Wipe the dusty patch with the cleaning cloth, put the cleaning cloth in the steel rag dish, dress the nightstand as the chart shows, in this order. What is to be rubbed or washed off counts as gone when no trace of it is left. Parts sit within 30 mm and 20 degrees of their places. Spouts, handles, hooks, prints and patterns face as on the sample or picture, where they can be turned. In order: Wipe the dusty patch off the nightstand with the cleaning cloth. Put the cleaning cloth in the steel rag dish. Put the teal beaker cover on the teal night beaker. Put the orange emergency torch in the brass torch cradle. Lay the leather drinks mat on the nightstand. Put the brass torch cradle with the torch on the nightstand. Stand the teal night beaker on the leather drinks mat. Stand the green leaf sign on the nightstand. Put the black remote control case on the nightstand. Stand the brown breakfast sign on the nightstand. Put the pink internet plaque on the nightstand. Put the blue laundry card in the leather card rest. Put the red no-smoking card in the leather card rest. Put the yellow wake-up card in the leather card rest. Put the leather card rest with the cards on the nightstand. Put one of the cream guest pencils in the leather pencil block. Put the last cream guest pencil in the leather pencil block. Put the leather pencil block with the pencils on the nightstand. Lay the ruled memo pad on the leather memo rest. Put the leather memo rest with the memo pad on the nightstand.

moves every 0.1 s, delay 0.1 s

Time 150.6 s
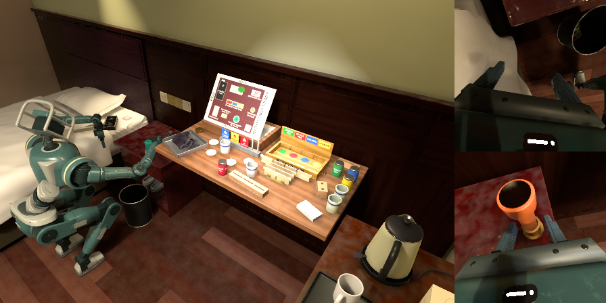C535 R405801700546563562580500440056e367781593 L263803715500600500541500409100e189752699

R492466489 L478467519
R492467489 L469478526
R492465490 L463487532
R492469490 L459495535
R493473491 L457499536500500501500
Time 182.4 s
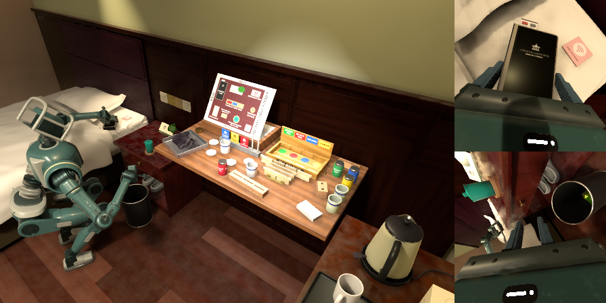C535 R346814633487555583508584446030e332808520 L251808796487571569598500519096e196758718

L501500500500500500490
L501500500500500500490
L501500500500500500490
hold
L500500500
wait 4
L500494500
L500487500
L501477500
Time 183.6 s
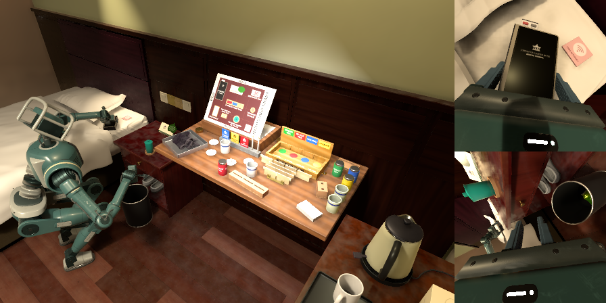C535 R346814633487555583508584446030e332808520 L251807796487571569598500519096e196758718

L504472499501501500500
L511474498501503500500
L519481496500506500500
L532490494500510500500
L544495491501514500500e516498506
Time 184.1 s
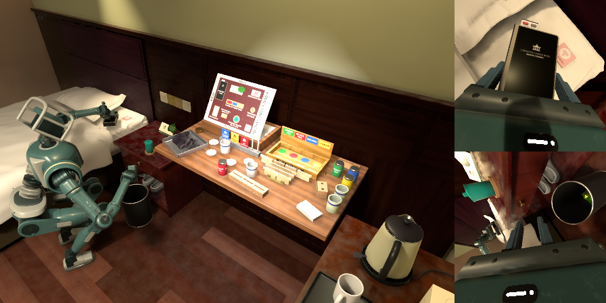C535 R346814633487555583509584446030e332808520 L259795795493571570599500510096e198757719

L552498489501516500500e522497507
L555498488500517500500
L556499488500517500500
L556499488500517500500
L556498488500518500500
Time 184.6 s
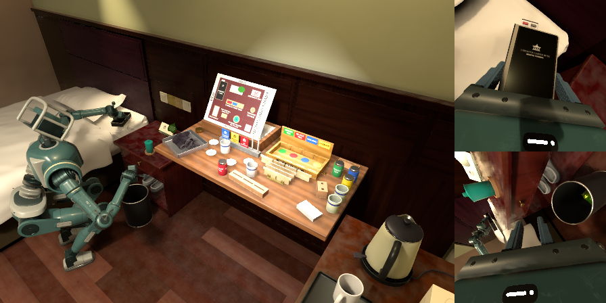C535 R346814633487555583508584446030e332808520 L285795789512571570599500483096e211757721

L556498488500518500500
L556498487501517500500
L555498487501517500500
L555499490500516500500
L554502495500515499500
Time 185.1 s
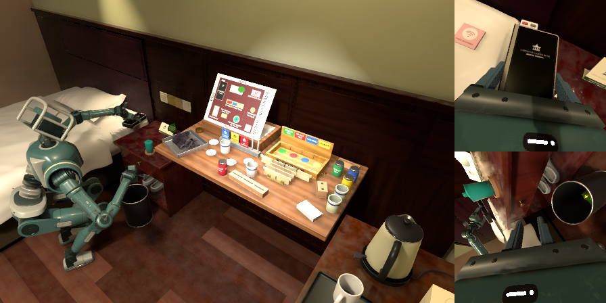C535 R346814633487555583508584446030e332808520 L314795783533571562588501453096e229758722

L549505501500512499500e543500494
L540506507501508500500
L528504509501504500500
L516504508
L506502505
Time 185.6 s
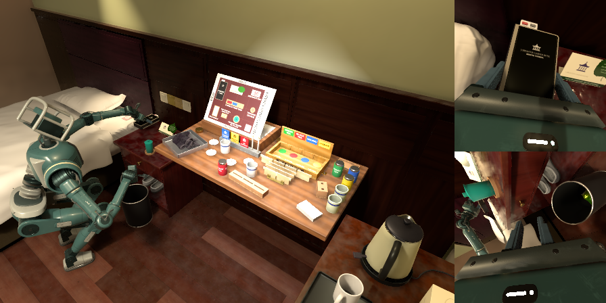C535 R346814633487555583508584446030e332808520 L336798785543571556579500439096e248759717

hold
hold
hold
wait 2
L499498501
hold
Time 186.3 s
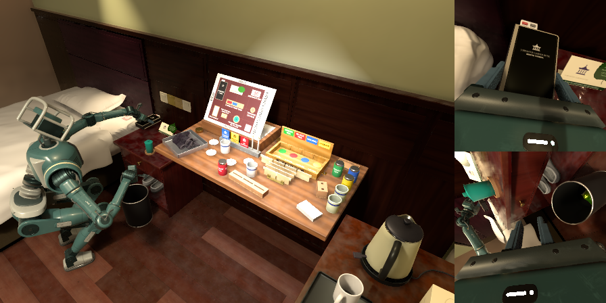C535 R346814633487555583508584446030e332808520 L336798786543571556580500439096e248759717

hold
hold
L499503500
L498508500
L497515500
L498519499500501499500
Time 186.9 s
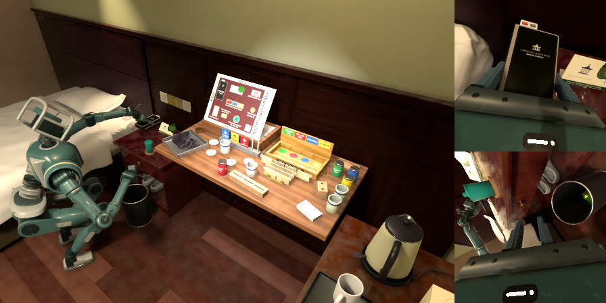C535 R346814633487555583508584446030e332808520 L336803786543571556580500439096e248760717

L499521499
L500518500
L501512500
L500508499
L499503500
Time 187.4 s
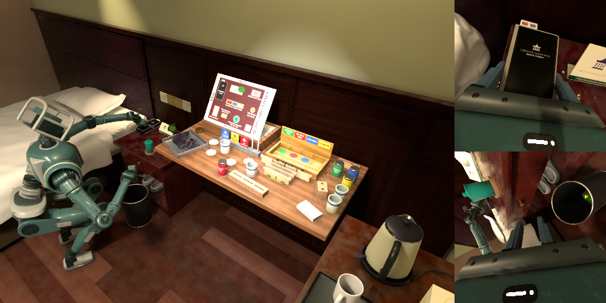C535 R346814633487555583508584446030e332808520 L336810786544571556579499439096e248764717

hold
hold
L500501500500500500514
hold
hold
hold
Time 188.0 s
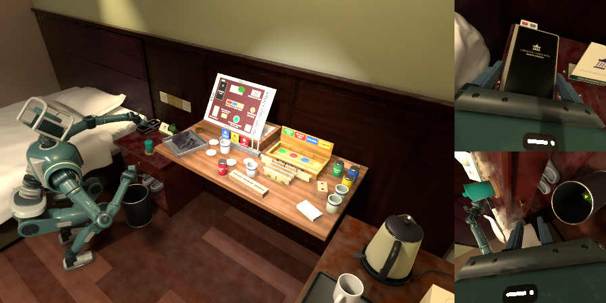C535 R346814633487555583508584446030e332808520 L336810786544570556579500439110e248764717

L499497499
L498491497
L496480495500499500500
L494469492
L488460491500498500500
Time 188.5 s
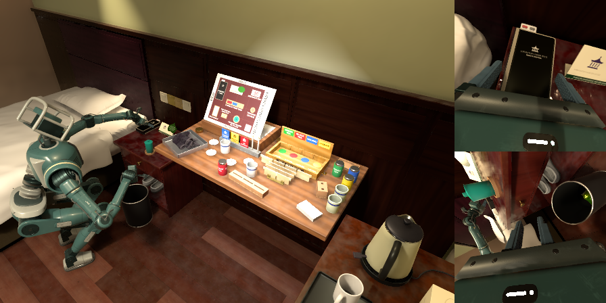C535 R346814633487555583508584446030e332808520 L333801783543570556580500440110e244761718

L483455492500495500500
L479452494500492500500
L476449495500490500500
L474448496500489500500
L473448497501488500500
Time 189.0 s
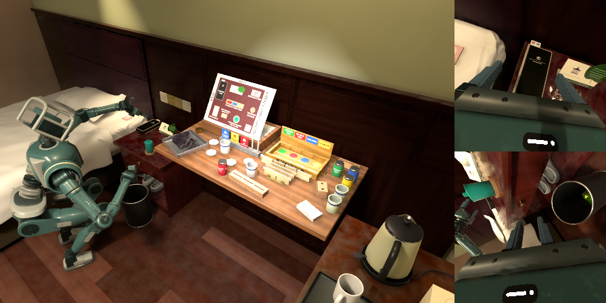C535 R346814633487555583508584446030e332808520 L322777780535570562587500451110e234751721

L474451497501489500500e491480500
L476454497500490500500e494480499
L481462497500491500500e496483498
L487475498500494500500
L493487499500497500500
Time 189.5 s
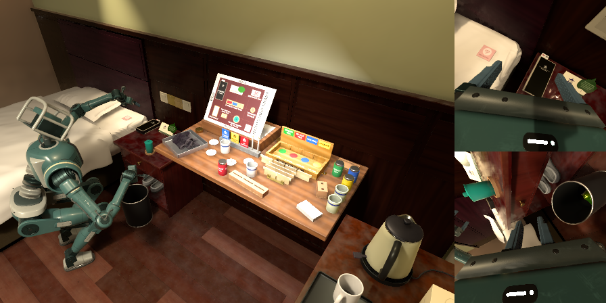C535 R346814633487555583508584446030e332808520 L311755779524570568594500467110e231742720

L497495500
hold
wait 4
L501501500
hold
hold
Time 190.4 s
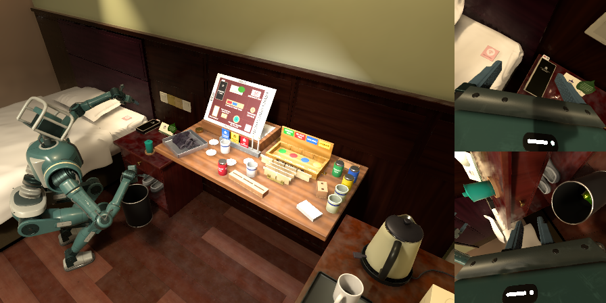C535 R346814633487555583508584446030e332808520 L311755779524570568595500467110e231742720

hold
B499499500
B496494500
B492488500
B488482500
B485477500
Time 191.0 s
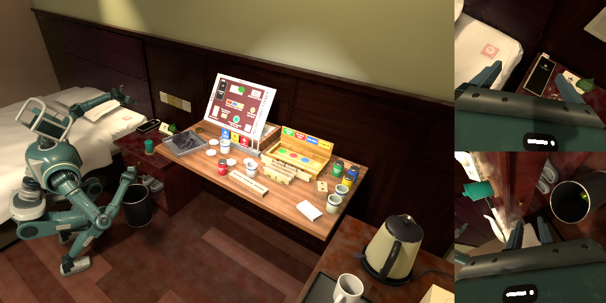C535 R346814628487555583508584446030e332808515 L310755774524570568595500467110e230742715

B482472500
B479469500
B477466500
B475464500
B475463500
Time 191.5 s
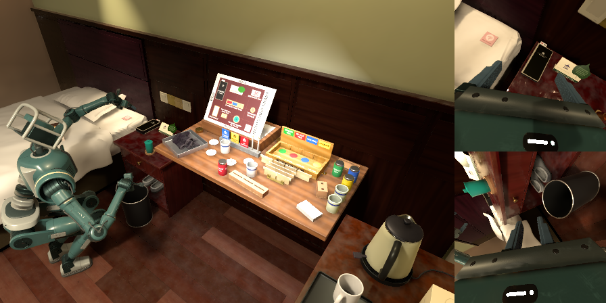C535 R346814605487555583508584446030e331808495 L310755751524569568595500467110e230742695

B476464500
B477466500
B479468500
B481472500
B484476500
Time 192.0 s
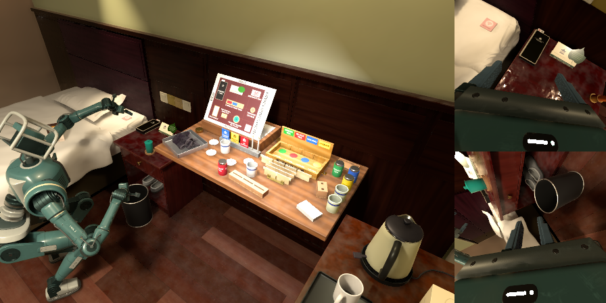C535 R345814585487555583508584446030e331808473 L309755731524569568595500467110e229742674

B487482500
B492488500
B496494500
B499498503
B500500512
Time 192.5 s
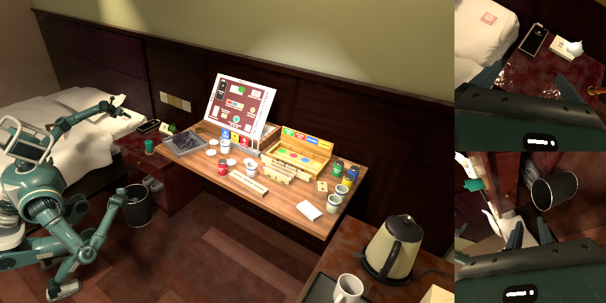C535 R345814580487555583509584446030e331808466 L309755725523569568595500468110e229742666

B500500525
B500500538
B500500549
B500500559
B500500567
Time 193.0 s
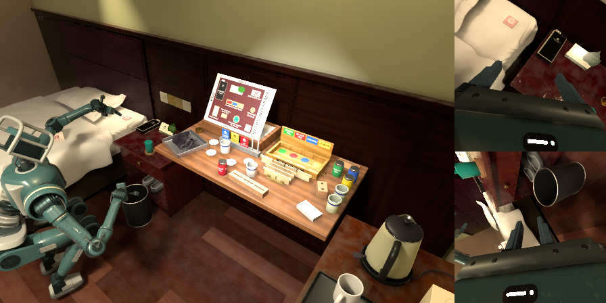C535 R336814597473555579518584448030e340808481 L275755734511570571599500484110e210742664

B500500573
B500500577
B500500579
B500500579
B500500576
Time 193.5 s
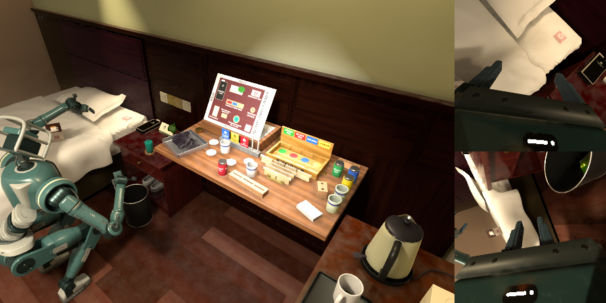C535 R314814622452555568532584455030e351808511 L218755736491570571599500513110e175742650

B500500571
B500500565
B500500556
B500500546
B500500535
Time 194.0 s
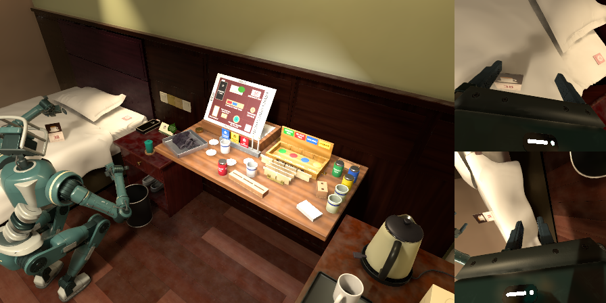C535 R296814635439555558540584462030e354808537 L179755728477570568595500532110e151742633

B500500523
B500500510
hold
hold
L499505498 B500500500
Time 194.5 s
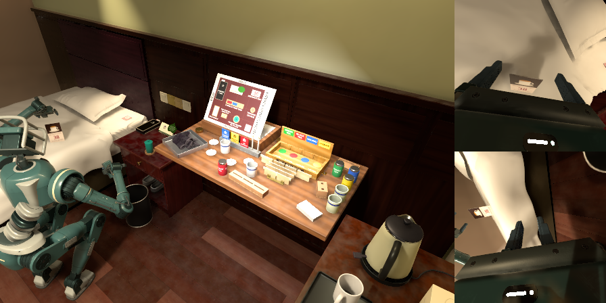C535 R292814637437555555541584464030e354808541 L171755726474570567593500536110e147742629

L497511496500499500500
L494521494500498500500
L493529493500497500500
L493533497500497500500
L494532502
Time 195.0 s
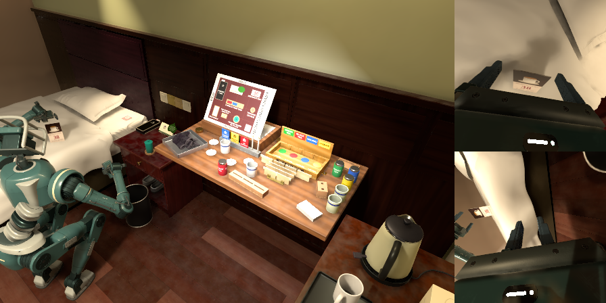C535 R292814637437555555541584464030e354808541 L168768723471569566592500540110e143747627

L495529505
L496526507
L497520507
L497517505
L499507502
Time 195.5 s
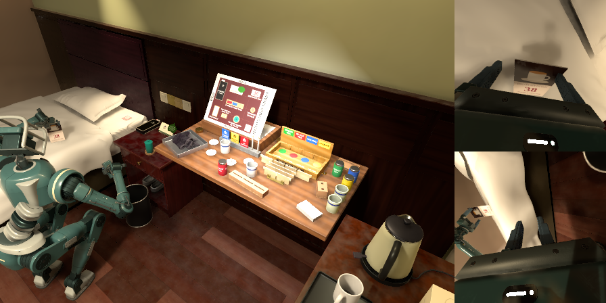C535 R292814637437555555541584464030e354808541 L166779726472569566592500540110e142751627

hold
hold
L500500500500500500496
hold
L500500500500500500496
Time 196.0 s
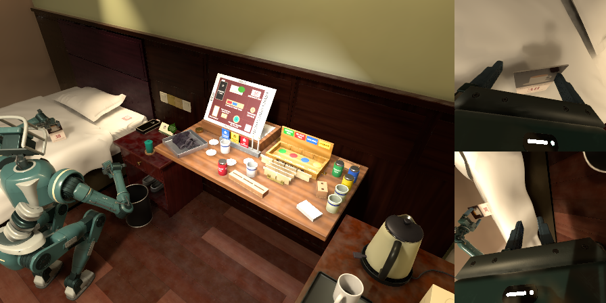C535 R292814637437555555541584464030e354808541 L166779726472569566592500540106e142751627

hold
L500500500500500500496
hold
L500500500500500500496
hold
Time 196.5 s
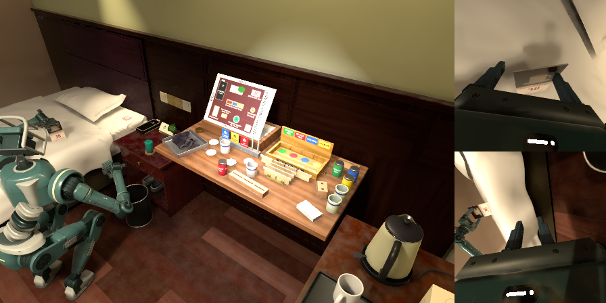C535 R292814637437555555541584464030e354808541 L166779726472569566592500540095e142751627

L500500500500500500496
hold
L500500500500500500496
hold
L500500500500500500496
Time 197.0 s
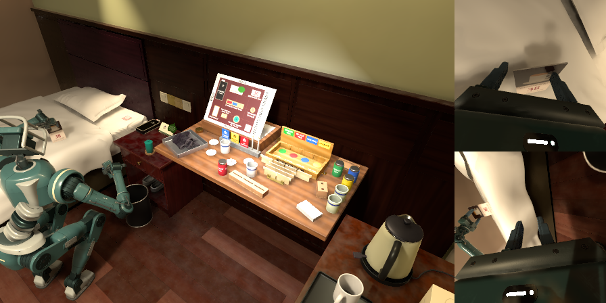C535 R292814637437555555541584464030e354808541 L166779726472569566592500540087e142751627

hold
L500500500500500500496
hold
L500500500500500500496
hold
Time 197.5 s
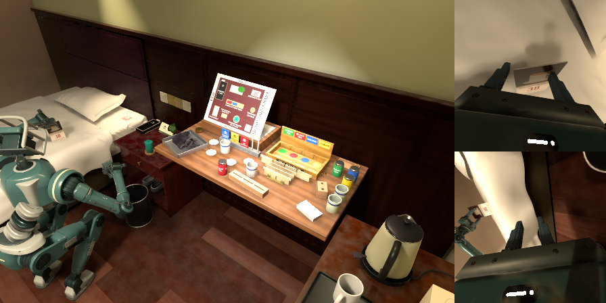C535 R292814637437555555541584464030e354808541 L166779726472569566592500540075e142751627

L500500500500500500496
hold
L500500500500500500496
hold
L500500500500500500496
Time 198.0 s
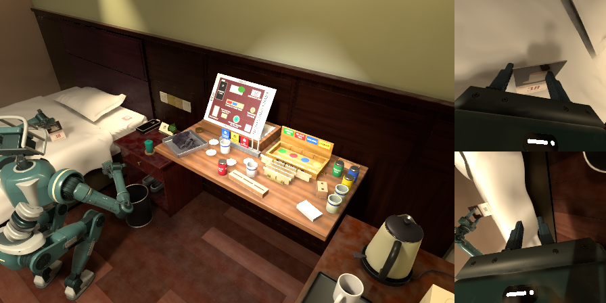C535 R292814637437555555541584464030e354808541 L166779726472569566592500540063e142751627

hold
L500500500500500500496
hold
L500500501500500500496
hold
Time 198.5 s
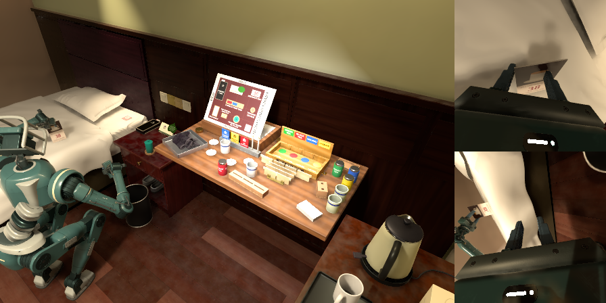C535 R292814637437555555541584464030e354808541 L166779726472569566592500540055e142751627

L500500500500500500496
hold
L500500500500500500496
hold
L500500500500500500496
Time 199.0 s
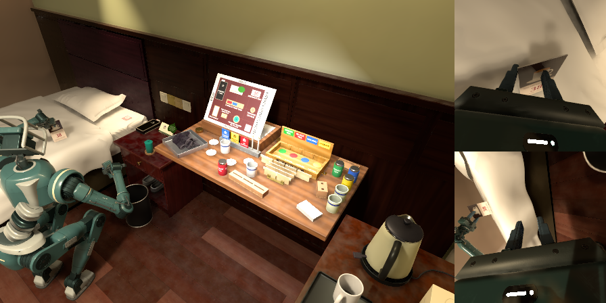C535 R292814637437555555541584464030e354808541 L166779726472569566592500540044e142751627

hold
L500500500500500500496
hold
L500500500500500500496
hold
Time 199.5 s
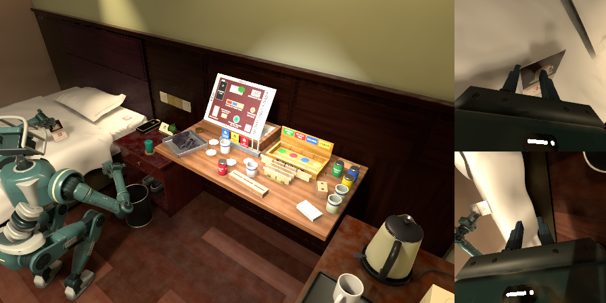C535 R292814637437555555541584464030e354808541 L166779726472569566592500540035e142751627

L500501500500500500496
hold
L500501500500500501496
L500500500
L499501500499499500496
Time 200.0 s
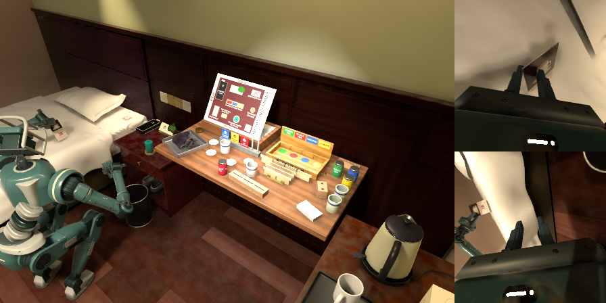C535 R292814637437555555541584464030e354808541 L166779726472569567592500539029e142751627

L499501501
L500500501500500500496
hold
L500500500500500500496
hold
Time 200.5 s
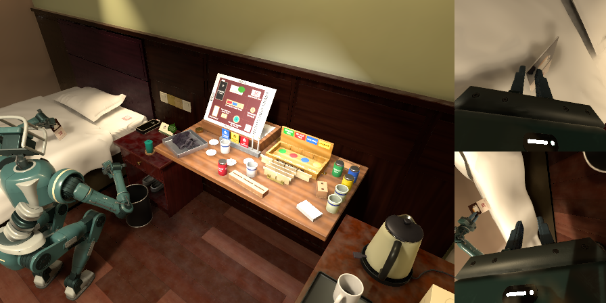C535 R292814637437555555541584464030e354808541 L166779726471569566592500540017e142751627

L500500500500500500496
L500500500500500500533
hold
hold
hold
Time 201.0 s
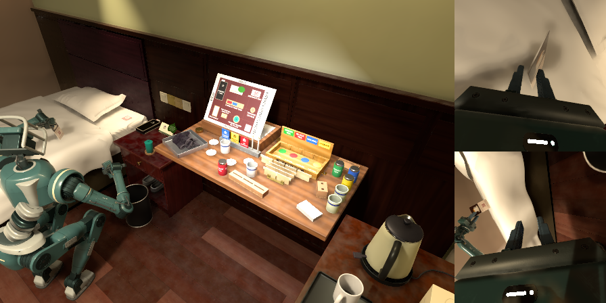C535 R292814637437555555541584464030e354808541 L166779726471570566592500540041e142751627

hold
hold
hold
R500496500 L501496497
R500491500 L503491494
R500480500 L505484489
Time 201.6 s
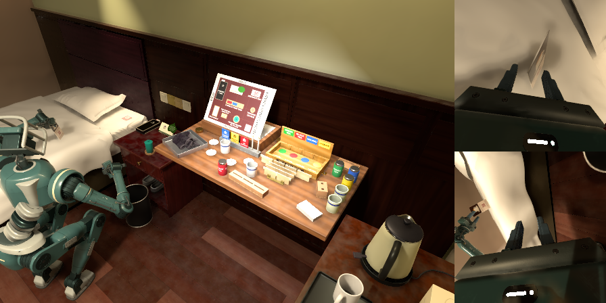C535 R292813637437555555541584464030e354807542 L166778726471569566592500540050e142751627

R500471500 L506479485
R500465500 L503478485500498500500
R500465500 L499482488500496500540
R500472500 L493486492500492500540
R500482500 L487488495500488500540
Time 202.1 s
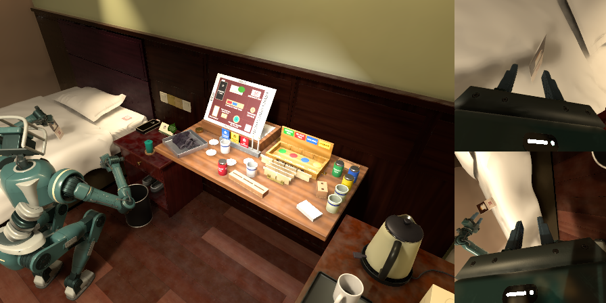C535 R292797637437555555541584464030e357802549 L167768719469569565590500543056e141748625

R500491500 L482487496500485500540
L478487495500483500540
L477486495500482500500
L478486495500481500500
L477486494500481500500
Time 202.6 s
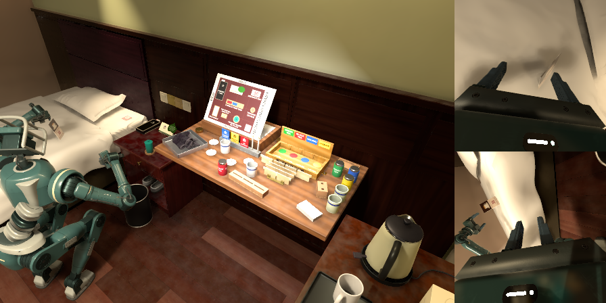C535 R292794637437555555541584464030e357802550 L157761716452570553574499568101e145745628

L478486494500482501500
L477486494500482501500
L479486495500482500500
L478486494500481500500
L479486494500481500500
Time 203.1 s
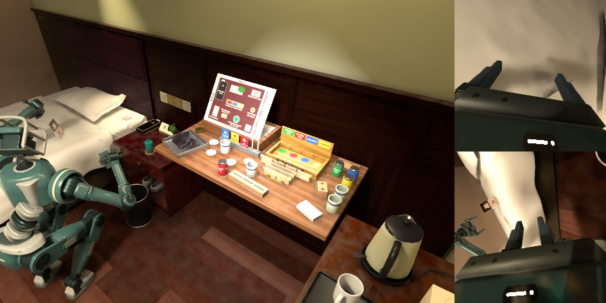C535 R292794637437555555541584464030e357802550 L144753713436570531544500590110e151740631

L479486494500482501500e518485506
L479486494500482501500e521482505
L480486494500483500500
L483488494500485500500
L488491496500489500500
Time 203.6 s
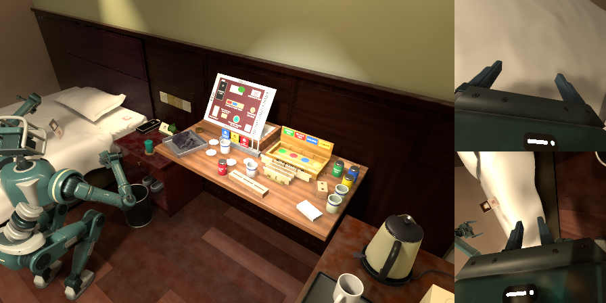C535 R292794637437555555541584464030e357802550 L133746710429570509513500599110e163733635

L492494497500493500500
L496497498500496500500
hold
hold
hold
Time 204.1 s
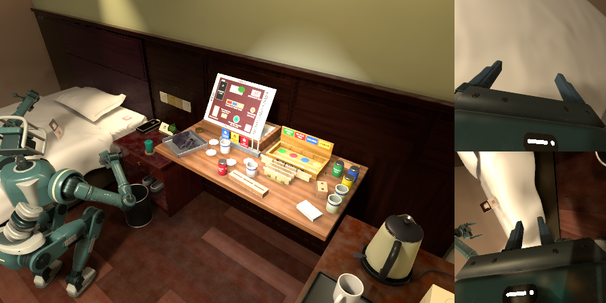C535 R292794637437555555541584464030e357802550 L131745709429570504506500600110e169731636

B501499500
B507494500
B515487500
L501500501 B525480500
R500500500 B532474500
